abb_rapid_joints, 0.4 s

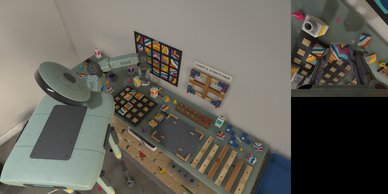R joints -14 107 79 94 72 99 -84, 644 -300 121, 0 0 -100, 1 -100 0, 49. Torso joints 608. Base. Camera -377 -422 1162, 63 8 -77, 7 -100 -4
MoveAbsJ [-13.7,106.8,79.0,93.6,72.3,99.3,-83.6], vmax, fine, tool0;
g_MoveTo 49.1;
Set_torso [607.9];
Set_base [0.0,0.0,0.0];

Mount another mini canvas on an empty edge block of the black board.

MoveAbsJ [-14.7,105.1,75.6,100.2,72.2,100.9,-72.1], vmax, fine, tool0;
g_MoveTo 41.4;
